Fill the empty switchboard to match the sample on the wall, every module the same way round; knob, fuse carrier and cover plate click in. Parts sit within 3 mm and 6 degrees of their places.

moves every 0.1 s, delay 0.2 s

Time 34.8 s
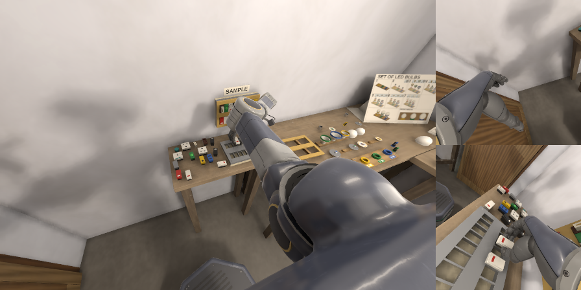C545 R526630393486599502407488464017t515531624i524564625m506563625r490542556l478541551e522560343 L384567257500600500557500418096t515512623i521394624m504394625r487393622l472396602e387559171 E465545

hold
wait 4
R499500500
R498500501
R499501500
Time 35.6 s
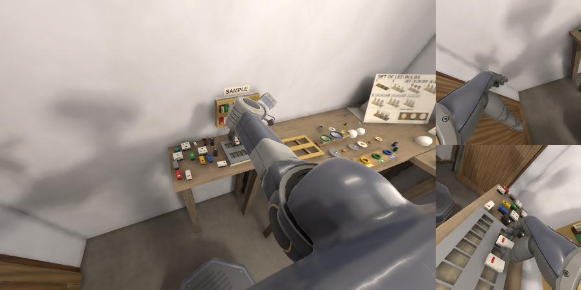C545 R526630392486599502407488464017t515531624i524564625m506563625r490542556l478541551e521560342 L384567257500600500557500418096t515512623i521394624m504394625r487393622l472396602e387559171 E465545

R500502500
R500503500
R500503499t501517495i499492497m499492497r499501500l500501500
R501501497500501500500
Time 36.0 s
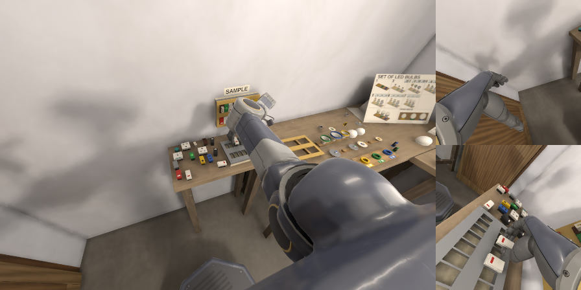C545 R525631393486599502407488464017t515531624i524564625m506563625r490542556l478541551e522561342 L384567257500600500557500418096t515512623i521394624m504394625r487393622l472396602e387559171 E465545

R502500496
R503499498
R503500500500500499500
R501501500499500495500
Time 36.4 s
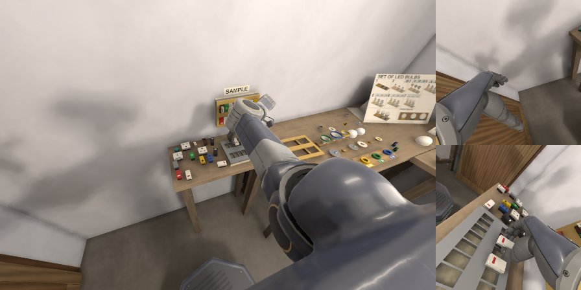C545 R525632392486599502407487465017t515531624i524563625m506563625r490543556l478542551e521561342 L384567257500600500557500418096t515512623i521394624m504394625r487393622l472396602e387559171 E465545

R498502500498500492500
R497502500498500491500
R497502500499500492500
R498501500500500495500
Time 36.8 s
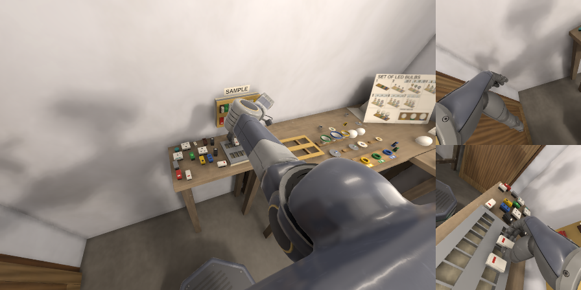C545 R525632393492600501407493465017t515531624i524564625m506563625r490543556l478542551e520562342 L384567257500600500557500418096t515512623i521394624m504394625r487393622l472396602e387559171 E465545

hold
hold
R501503499t501512496i499493498m500494498
R501506499t500504499i500498499m500498499
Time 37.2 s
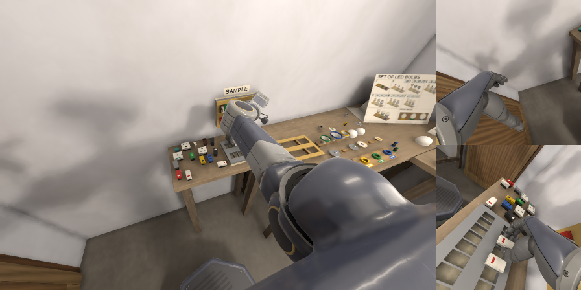C545 R525633393500600500406500465017t515531624i524564625m506563625r490543556l478542551e517562341 L384567257500600500557500418096t515512623i521394624m504394625r487393622l472396602e387559171 E465545

Rt500499500i500501500m500501500
R501501499t500498500i500502500m500502500
Rt500497500i500503500m500503500
R500500499t500496500i500504500m500504500
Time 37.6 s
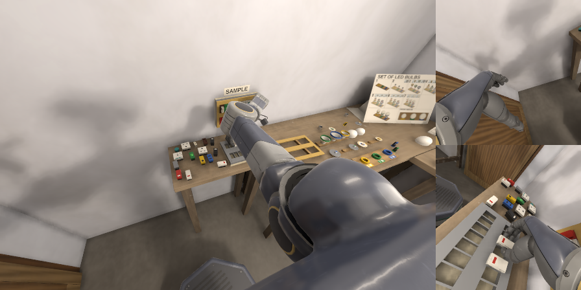C545 R525635393500600500406500465019t515530625i525565625m506564626r490543556l478542551e517563341 L384567257500600500557500418096t515512623i521394624m504394625r487393622l472396602e387559171 E465545

hold
Rt500497500i500501500r500500503l500500502
R501498499t500496500i499502501m500503500r500499504l501498505e503497502
R501490499t500488500i499510501m500511500r501497505l501497505e501492501
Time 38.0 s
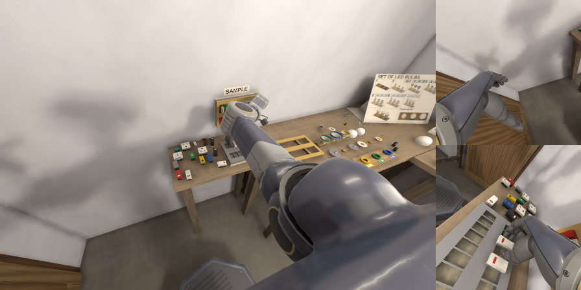C545 R525635393500600500406500465027t515526625i524569625m506568626r490543556l478542551e517563341 L384567257500600500557500418096t515512623i521394624m504394625r487393622l472396602e387559171 E465545

R499481499i499511500r500498505l501498505e496490499
R488479496r500500504l500500503e486488495
R476482492502500501500r500501503l500500502e475486491
R464490488503500501500r500500502l500500502e466485485
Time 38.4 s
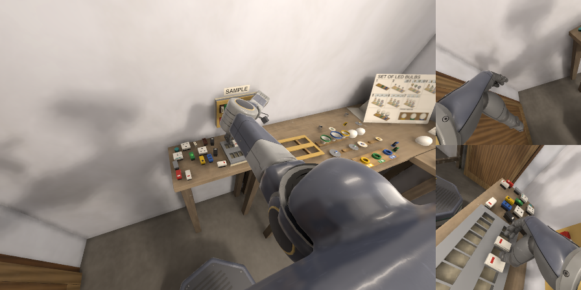C545 R525632393500600500406500465040t514519625i524574626m506575626r490541561l478540556e516560341 L384567257500600500557500418096t515512623i521394624m504394625r487393622l472396602e387559171 E465545

R455497486504500501500
R451500485504501502500r500499501l501500501
R452500485505501502500r500499501
R453501485505501502500e467493475
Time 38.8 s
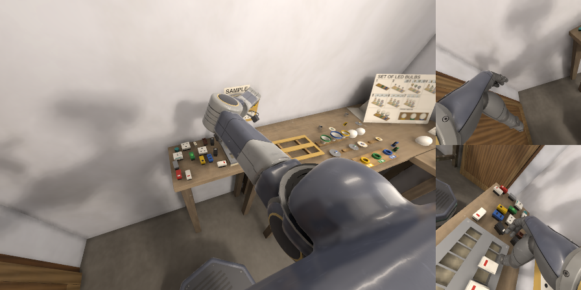C545 R509626389499600504406500465051t514514625i523580625m506580626r490541565l478539559e502554335 L384567257500600500557500418096t515512623i521394624m504394625r487393622l472396602e387559171 E465545

R452501485504500502500r500500501e472491475
R452501485504500502500
R452501485505501502500
R452501485505501502500e477498473
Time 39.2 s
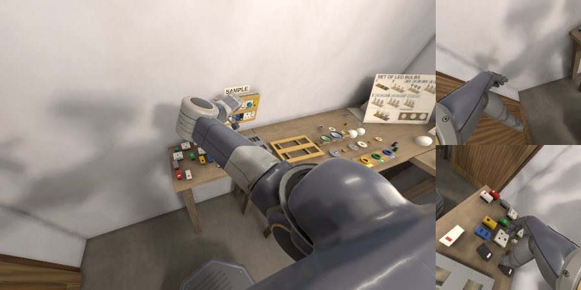C545 R490627383496599511406500467051t514514625i523580625m506580626r490540566l479539559e487551324 L384567257500600500557500418096t515512623i521394624m504394625r487393622l472396602e387559171 E465545

R454501486504500502500e482496475
R458501487504500502500e485497477
R463502488504501501500e487500480
R472506491503501501500
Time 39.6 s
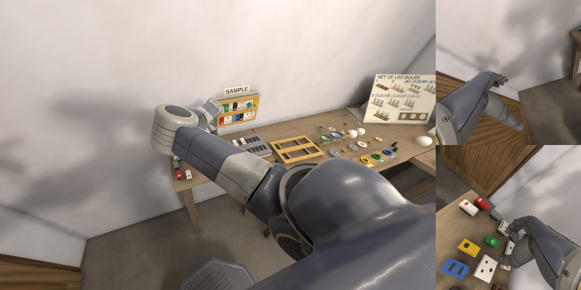C545 R468627377494598517406500467051t514514625i523580625m506580626r490540566l479539559e477549311 L384567257500600500557500418096t515512623i521394624m504394625r487393622l472396602e387559171 E465545

R481509494
R492511497
R499509499
R502505500
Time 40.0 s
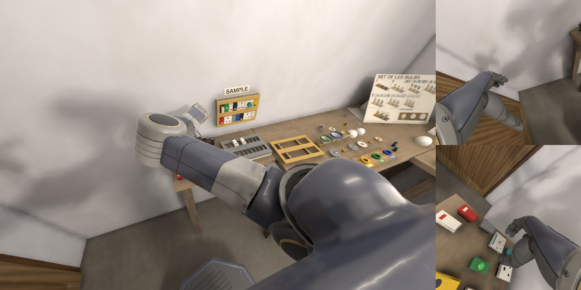C545 R452630373493597522405500468051t514514625i523580625m506580626r490540566l479539559e472550304 L385567257500600500557500418096t515512623i521394624m504394625r487393622l472396602e387559172 E465545

hold
hold
hold
hold
hold
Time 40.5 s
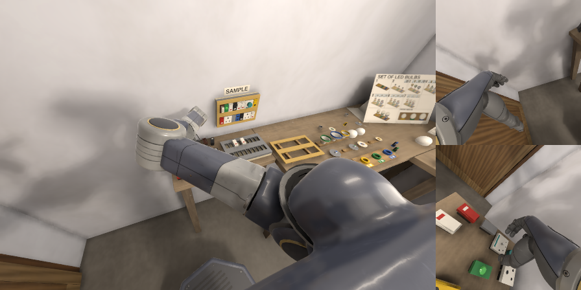C545 R451633372493597522405500468051t514514625i523580625m506580626r490540566l479539559e472551304 L385567257500600500557500418096t515512623i521394624m504394625r487393622l472396602e387559172 E465545

R502500501
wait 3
R500503500500499500500
R499508501
R500511501500499501500
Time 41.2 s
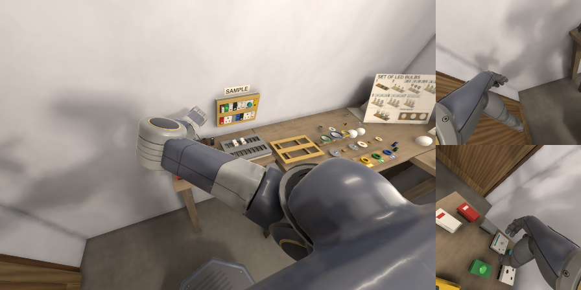C545 R451633373493597522405500468051t514514625i523580625m506580626r490540566l479539559e472552305 L385567257500600500557500418096t515512623i521394624m504394625r487393622l472396602e387559172 E465545

R501512500
R501509500
R501505500
R501502499
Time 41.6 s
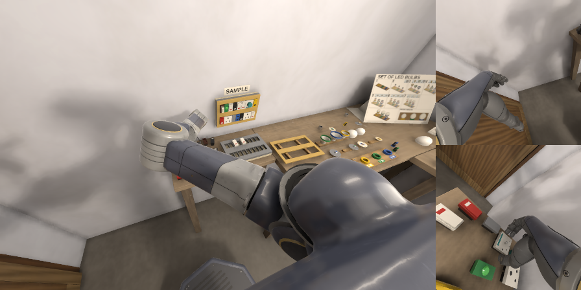C545 R451637373492597522406500467051t514514625i523580625m506580626r490540566l479539559e473555306 L385567257500600500557500418096t515512623i521394624m504394625r487393622l472396602e387559172 E465545

hold
hold
hold
Rt501505500i500495500m501494500
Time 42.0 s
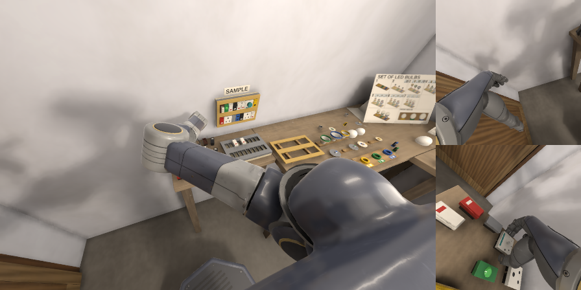C545 R451639373492597522406500467051t514514625i523580625m506580626r490540566l479539559e473556306 L385567257500600500557500418096t515512623i521394624m504394625r487393622l472396602e387559172 E465545

hold
Rt500505500m500494500
Rt500505500i500495500m500494500
Rt500500499m500499499
Rt500501499i501500500m500498499
Rt501509499i500499500m500496499r500500499l500500499
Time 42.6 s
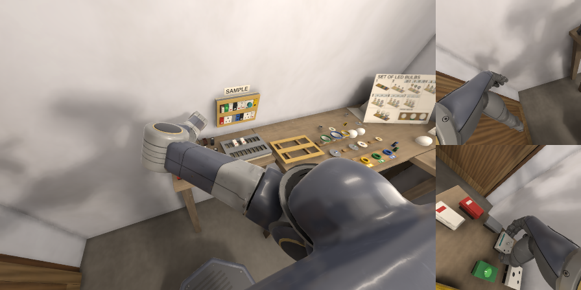C545 R451639373492597522406499467043t515517625i523575625m506574626r490540566l479539559e473556306 L385567257500600500557500418096t515512623i521394624m504394625r487393622l472396602e387559172 E465545

Rt501516498i499496499m500493498r500500497l500500497
Rt501519497i499493499m499491498
Ri499492499m499490497r500500497
Rt501518496i499491498m499489497r500500497l501501498
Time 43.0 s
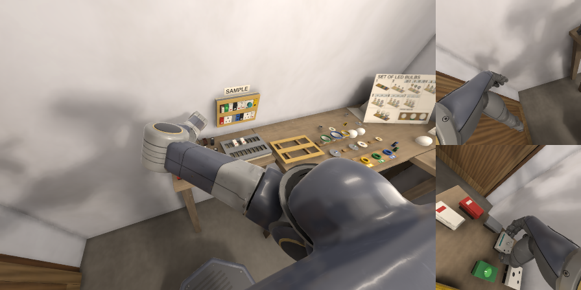C545 R451639373492597522406499467041t515518624i524575625m507574626r490540565l479540558e473556306 L385567257500600500557500418096t515512623i521394624m504394625r487393622l472396602e387559172 E465545

Rl501501498
Rr500500497l501501498
Rm500490497r500500497l500500498
hold
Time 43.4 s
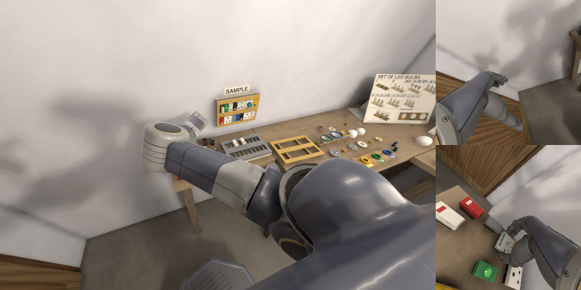C545 R451639373492597522406499467040t515519624i523574625m506573626r490540561l479540555e473556306 L385567257500600500557500418096t515512623i521394624m504394625r487393622l472396602e387559172 E465545

R501494500i500492499r500501497l500500498e501495501
R501485500e500490498
R503477500e500486497
R504472500r500501499l500501499e500485496
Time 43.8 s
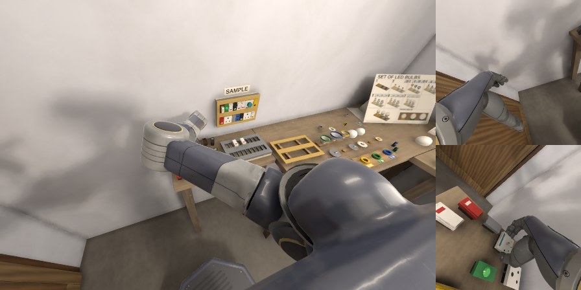C545 R451637373492597522406499467040t515519624i523574625m506573626r490540558l479541553e473555306 L385567257500600500557500418096t515512623i521394624m504394625r487393622l472396602e387559171 E465545

R513474503501500499500e502486500
R527480507e505489505
R540487510501500499500t500518496r499501499e509494514
R548493513501499499500e512498518
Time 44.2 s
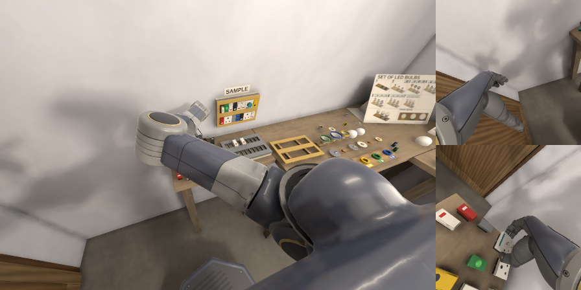C545 R455626374492597523406501467040t515519624i524574625m506573626r490541557l478541552e473549305 L385567257500600500557500418096t515512623i521394624m504394625r487393622l472396602e387559172 E465545

R551497514501499499500e515500522
R552499514502500498500e516502523
R552498514502500498500e517502522
R552499513501500498500e520504524
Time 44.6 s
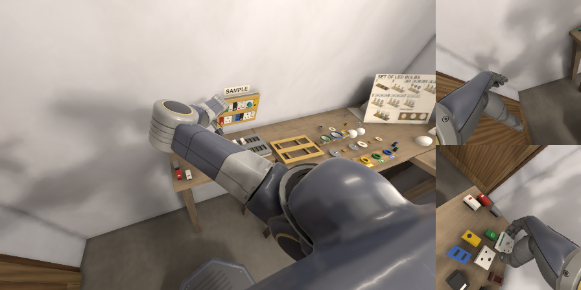C545 R475623380494597525406503466040t515519624i524574625m506573626r490542556l478542551e478547312 L385567257500600500557500418096t515512623i521394624m504394625r487393622l472396602e387559171 E465545

R552499513501499498500e523504525
R552498514502499499500
R552498514502500499500
R552499513501500498500
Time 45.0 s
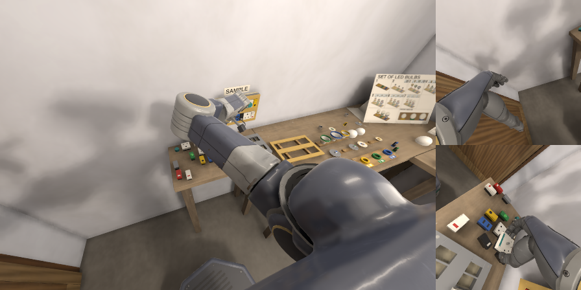C545 R498623386496596527406506465040t515519624i524574625m506573626r490542556l478542551e487548323 L384567257500600500557500418096t515512623i521394624m504394625r487393622l472396602e387559171 E465545

R552498514502500498500e531505522
R552498514502500498500e534504521
R551498513e536505519
R550499512502499499500e537507517
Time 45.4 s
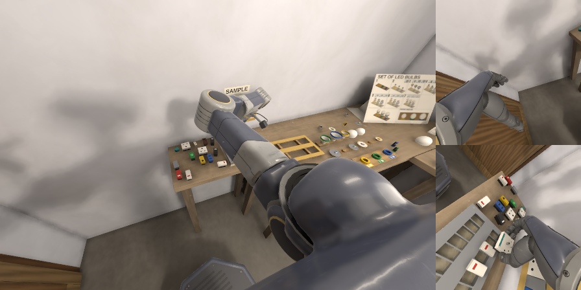C545 R519623392498596529407509465040t515519624i524574625m506573626r490542556l478542551e499551333 L384567257500600500557500418096t515512623i521394624m504394625r487393622l472396602e387559171 E465545

R546500512502499498500e536506514
R539501510
R528505507501500499500
R516512503
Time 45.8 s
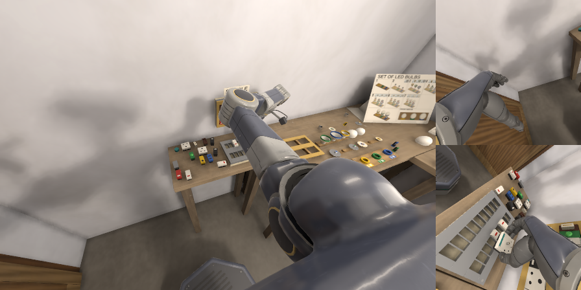C545 R542622399500595532407512465040t515519624i524574625m506573626r490542556l478542551e515553341 L384567257500600500557500418096t515512623i521394624m504394625r487393622l472396602e386559171 E465545

R506515501
R502513500501501500500
R500508499
hold
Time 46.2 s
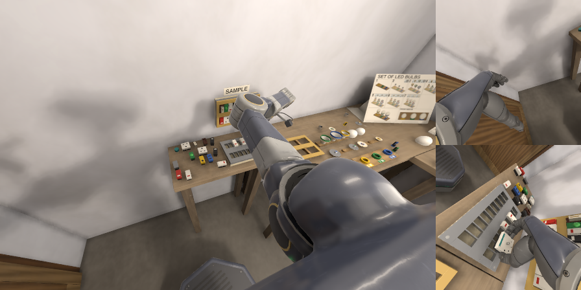C545 R549628400501595532407513465040t515519624i524574625m506573626r490542556l478542551e523557343 L384567257500600500557500418096t515512623i521394624m504394625r487393622l472396602e386559171 E465545

hold
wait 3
R499499499
hold
hold
